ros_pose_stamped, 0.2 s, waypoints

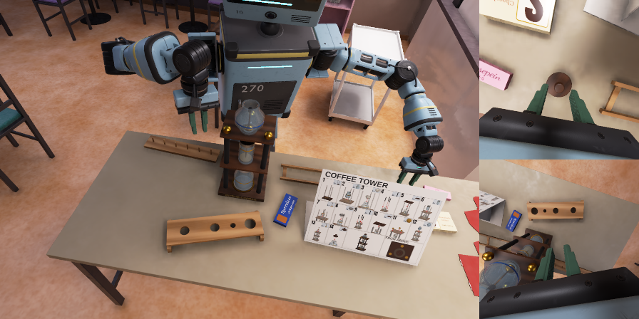R 449 -283 456, 9 2 -100, 20 -98 0, 20. L 447 600 60, 14 -4 -99, -26 -97 0, 42. Base. Camera 1057 -285 993, -66 14 -74, 15 99 5
right_pose: {position: {x: 0.4489, y: -0.2831, z: 0.4559}, orientation: {x: -0.994, y: -0.101, z: -0.045, w: 0.004}}
right_gripper: {position: 0.0195}
left_pose: {position: {x: 0.4467, y: 0.5996, z: 0.0597}, orientation: {x: 0.989, y: -0.129, z: 0.073, w: 0.011}}
left_gripper: {position: 0.0422}
base: {forward: 0.0000, left: 0.0000, turn_left: 0.000}

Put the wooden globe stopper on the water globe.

right_pose: {position: {x: 0.4488, y: -0.2832, z: 0.4565}, orientation: {x: -0.994, y: -0.101, z: -0.046, w: 0.004}}
left_pose: {position: {x: 0.4476, y: 0.5992, z: 0.0388}, orientation: {x: 0.989, y: -0.129, z: 0.074, w: 0.011}}
base: {forward: 0.0000, left: 0.0001, turn_left: 0.000}
